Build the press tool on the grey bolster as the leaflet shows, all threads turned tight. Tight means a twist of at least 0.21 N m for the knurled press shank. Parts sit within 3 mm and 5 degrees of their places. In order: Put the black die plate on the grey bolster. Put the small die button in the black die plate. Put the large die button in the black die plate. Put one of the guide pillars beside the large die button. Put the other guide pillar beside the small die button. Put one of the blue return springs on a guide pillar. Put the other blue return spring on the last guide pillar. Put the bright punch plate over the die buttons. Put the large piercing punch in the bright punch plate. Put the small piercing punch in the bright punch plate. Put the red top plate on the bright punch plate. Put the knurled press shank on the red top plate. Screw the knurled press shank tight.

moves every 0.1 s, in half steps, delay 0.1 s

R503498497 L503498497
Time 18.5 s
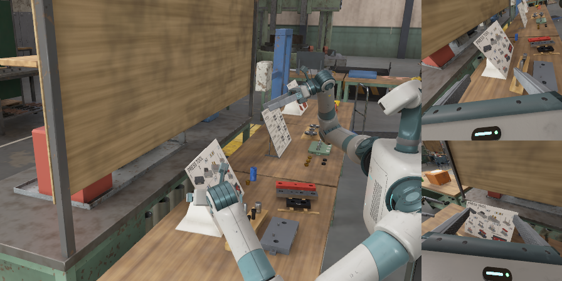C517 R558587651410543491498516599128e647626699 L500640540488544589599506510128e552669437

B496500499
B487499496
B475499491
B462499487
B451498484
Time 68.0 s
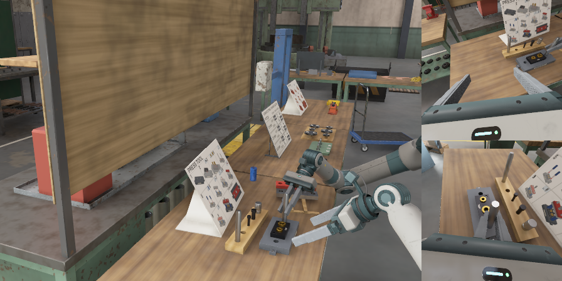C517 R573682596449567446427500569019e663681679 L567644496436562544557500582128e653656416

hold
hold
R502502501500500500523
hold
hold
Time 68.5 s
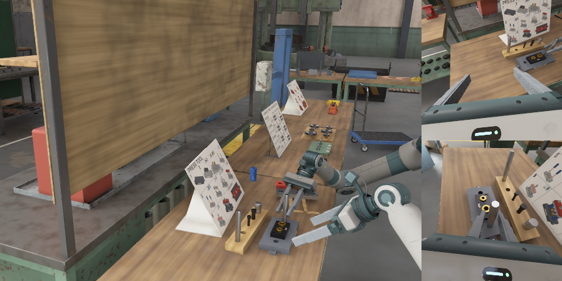C517 R573683596449567446428500569042e664682678 L567644496436562544557500582128e653656416

hold
R506494505
R513488510
R521478521
R532466534
R537448541
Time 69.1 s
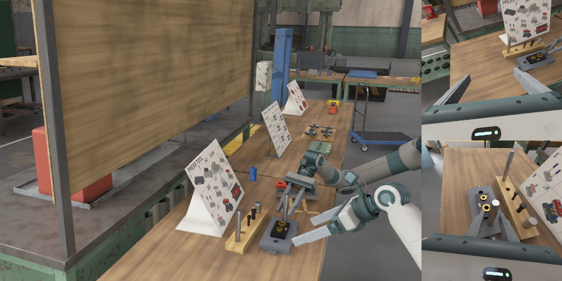C517 R574682597449567446427500569042e664682680 L567644496436562544557500582128e653656416

R535424537500498500500
R526402525501494498500
R515386514501492498500
R490394490502492497503
R457420457
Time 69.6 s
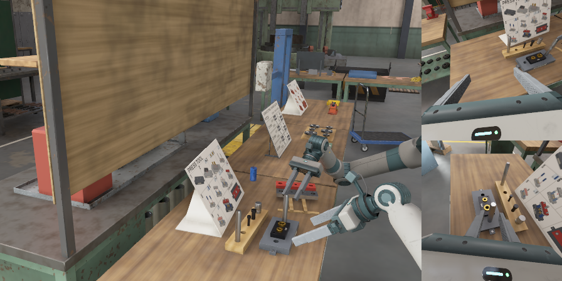C517 R580665604450567445426500567042e662672687 L567644496436562544557500582128e653656416

R426454432502500497504
R409486418502506497500
R403510419504510498500
R401526422504514498500
R400536427504516498500
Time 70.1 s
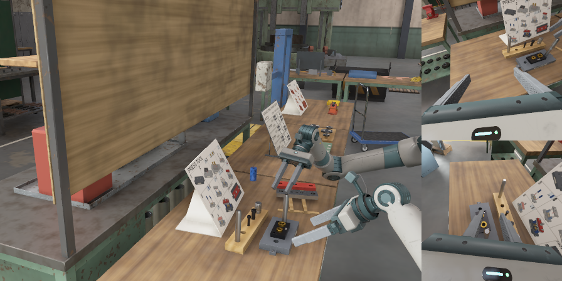C517 R565656591452570447426501568048e645662674 L567644496436562544557500582128e653656416

R399542428504516498500e451496402
R401550432504514498503
R404554437503512500500
R416552449503510500500
R433546459
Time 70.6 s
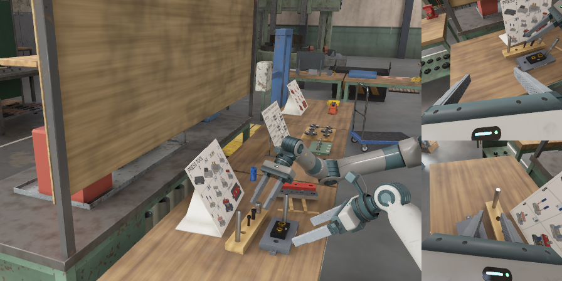C517 R543666575450573453433501574051e634660654 L567644496436562544557500582128e653655416

R452538471
R469528479
R482518487
hold
hold
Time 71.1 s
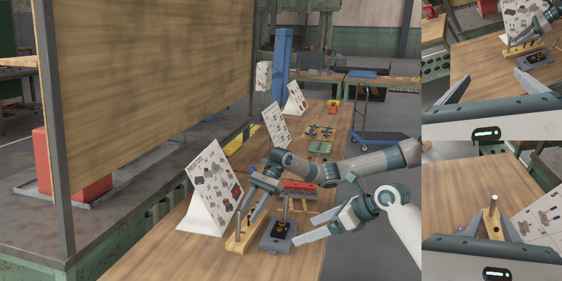C517 R532673568448573455435501576051e630659644 L567644496436562544557500582128e653655416

hold
hold
R498502499
R490508493
R481520483
R471528475
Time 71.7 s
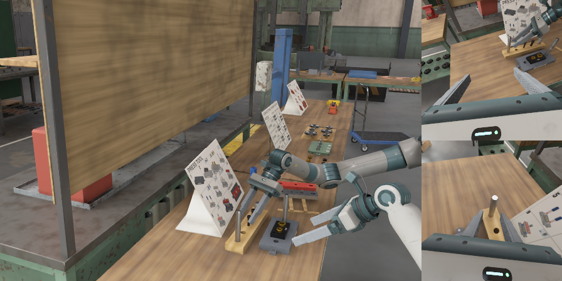C517 R531675567448573455435500576051e630659643 L567644496436562544557500582128e653655416

R468534473
R468532473
R476526479
R484516485
R492508494
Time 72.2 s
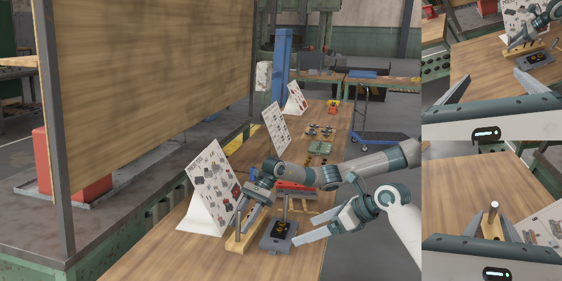C517 R524682562448573455435501576051e628658635 L567644496436562544557500582128e653655416

hold
hold
hold
R502496501502500501460
R502496501502500501460
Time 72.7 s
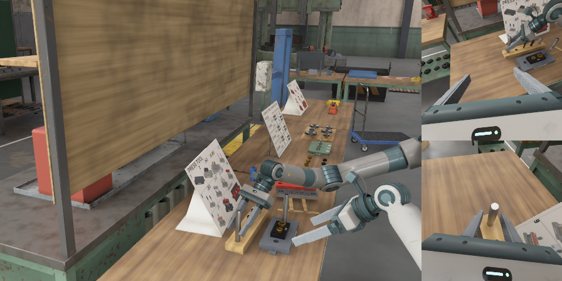C517 R523683561448573455435500576051e628658634 L567644496436562544557500582128e653655416

R503496500500500500467
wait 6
R503496500
hold
hold
R502486501
R503474502
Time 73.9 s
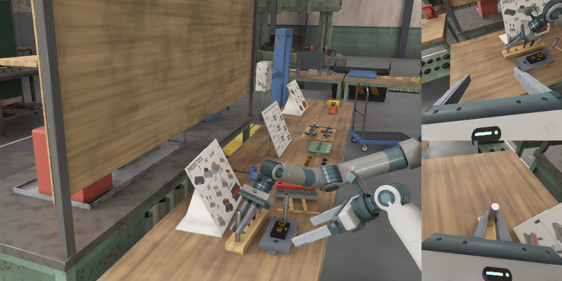C517 R523683560448573456435500576020e628658633 L567644496436562544557500582128e653655416

R503454502
R509438502
R526428499500504500500e493482502
R551424496500508500500
R582434492500516500500
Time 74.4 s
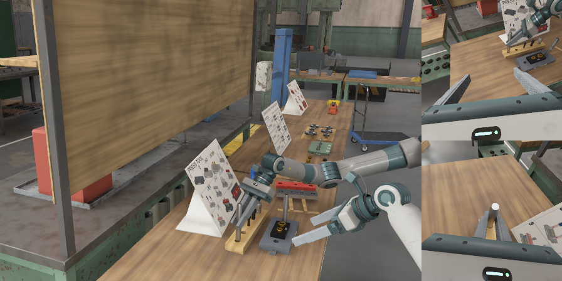C517 R525673560448573456436500577020e626654635 L567644496436562544557500582128e653655416

R603450490500520500500
R618470490500524500500
R620486491500524500500
R605510494498518499500
R582528502500512497500
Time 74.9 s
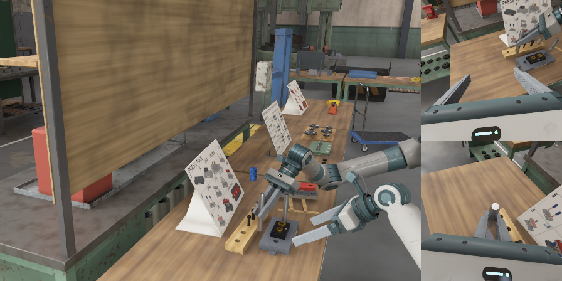C517 R545665558442573464448500585020e629660639 L567643496436562545557500582128e652655416

R552536507500506497500e524544505
R527532508e518532503
R512518507
hold
hold
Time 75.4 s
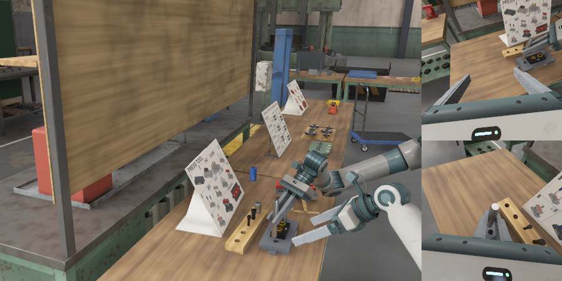C517 R555671559441574468452500588020e634668641 L567644496436562544557500582128e652655416

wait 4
R502498501
hold
hold
R503496502
hold
hold
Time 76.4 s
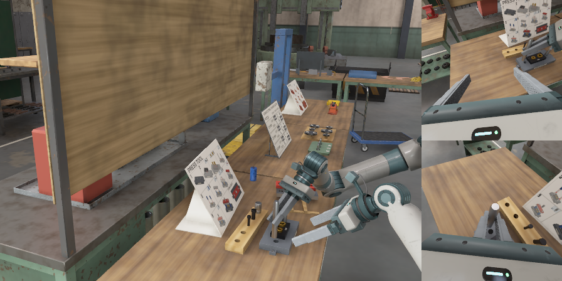C517 R556672559441574468452500588020e634668641 L567644496436562544557500582128e652655416

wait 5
R510498510
R517504521
R521514526
R519526522
R513530512
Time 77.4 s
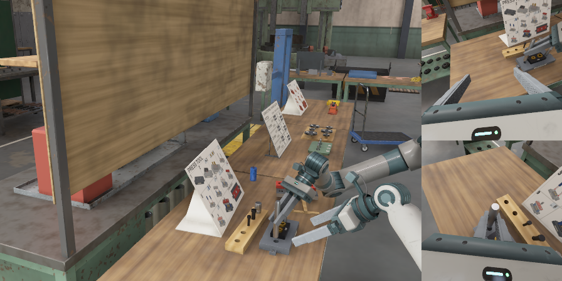C517 R558674562440573467452500588020e635670644 L567644496436562544557500582128e652655416

R508532506
R503528502
R503528502
R503526502
R503522502
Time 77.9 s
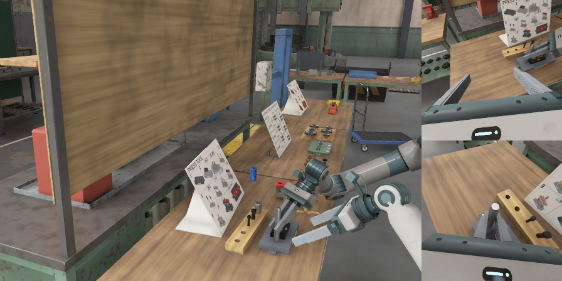C517 R559681563441574468452500588020e639674646 L567644496436562544557500582128e653655416

hold
hold
hold
R502500501500500500523
hold
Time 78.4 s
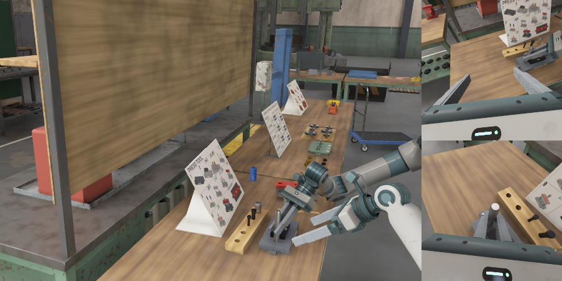C517 R559683563440573467452500588020e640676646 L567644496436562544557500582128e652655416

hold
hold
R504498501
R511492506
R522484511
R535470519
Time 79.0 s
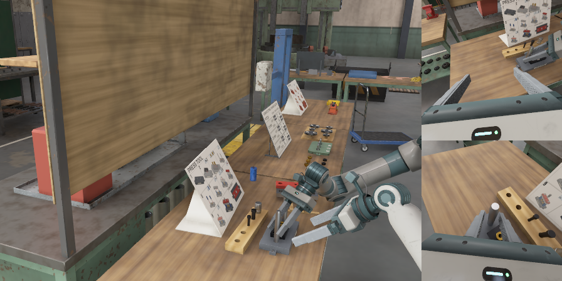C517 R559683563440573467452500588043e640676646 L567644496436562544557500582128e652655416

R548456526
R549434535
R543416543
R537404561499500502500
R531402579
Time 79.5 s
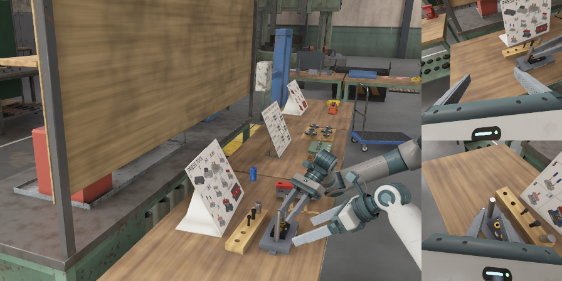C517 R568671570440573467452500588043e640673652 L567644496436562545557500582128e652655416

R522412600499502504500e506462565
R513426615499502504504e518468576
R503446628499504504500e531478584
R494460634498504503503e541482589
R489474637498504503500e550490586
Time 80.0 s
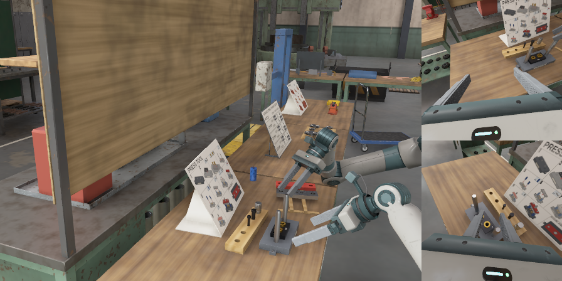C517 R571655592437571468454500589050e642665667 L567644496436562545557500582128e653656416

R485486639498506503503
R482496639499508504500
R482504639500508503503
R480508638500510503500
R480512638498510503500
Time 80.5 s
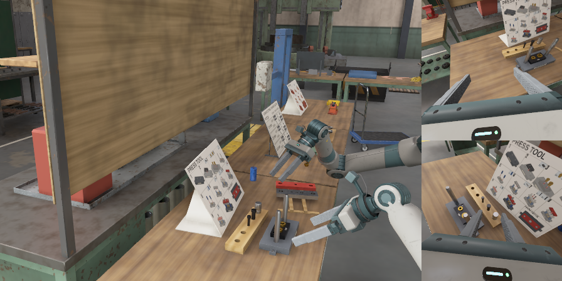C517 R567653622435569470458500591056e654664685 L567644496436562545557500582128e653656416

R482518639498512503500
R483520641499512504505
R486522640500514503500
R488522639500514503503e554502538
R490524638500514503500e552502534
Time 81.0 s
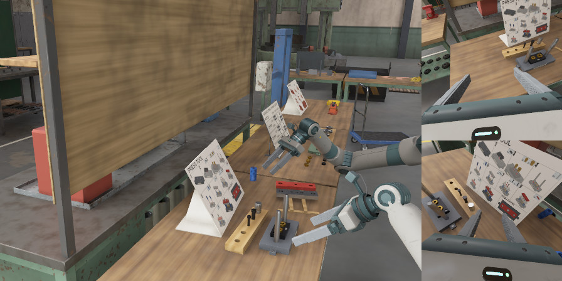C517 R563658652431568475466500594064e669664698 L567644496436562545557500582128e653656416

R493524638500512503500e550502530
R496526638502512501500
R498528639500512500500
R500528638500512500500
R506526638499510502500
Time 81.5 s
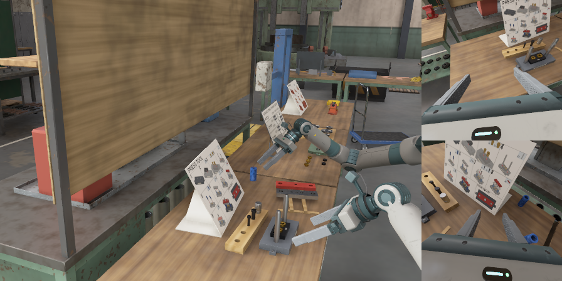C517 R561664682429567481474500597064e680664705 L567643496436562544557500582128e653655416

R510526638502510501500
R513526635502510501500
R514526634
R514528626500506500500e517492511
R513528605500504500500
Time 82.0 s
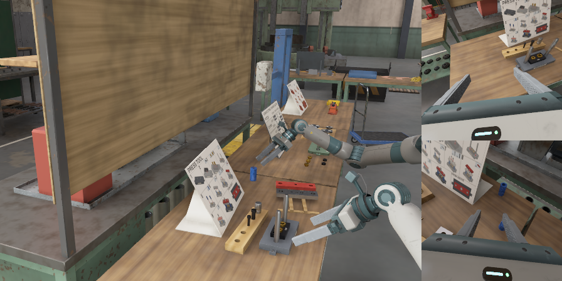C517 R563670712427567485480500598064e688661711 L567643496436562544557500582128e653656416

R508528576
R499526544
R494522518502502501500
R495514504
hold
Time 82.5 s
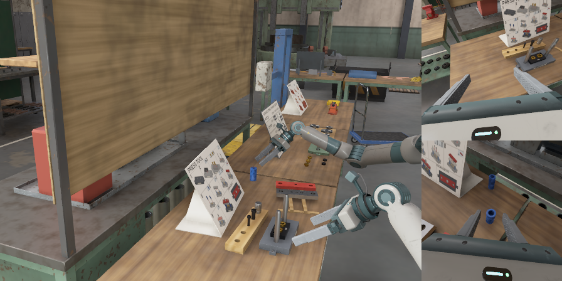C517 R563676725427567486481500598064e689660711 L567643496436562544557500582128e653656416

hold
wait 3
R500498497
hold
hold
R501496498
